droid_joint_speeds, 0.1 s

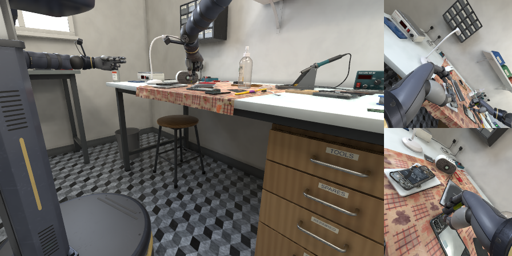R joints 67 50 -99 104 23 -39 68, 556 -162 818, 14 7 -99, 92 35 16, 3, tips 15 38 123, 24 57 125, 6 55 124, -10 42 56, -22 42 51. L joints -17 27 7 103 120 -36 -3, 470 229 905, 29 -96 0, -96 -29 0, 35, tips 15 -22 124, 24 -72 125, 6 -72 125, -10 -40 66, -22 -39 59. Torso joints 703. Base. Camera -283 -670 856, 82 49 -29, 52 -86 0

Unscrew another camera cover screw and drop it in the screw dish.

[0.04, 0.03, -0.06, -0.02, 0.06, 0.15, -0.15, 1.00, 0.000, 0.000, 0.000, 0.000, 0.000, 0.000, 0.000, 0.000, 0.000, 0.000, 0.000, 0.000, 0.000, 0.000, 0.000, 0.00, 0.00, 0.00, 0.01, 0.00, 0.01, 0.00, 0.64, 0.000, 0.000, 0.000, 0.000, 0.000, 0.000, 0.000, 0.000, 0.000, 0.000, 0.000, 0.000, 0.000, 0.000, 0.000, 0.000, 0.000, 0.000, 0.00]
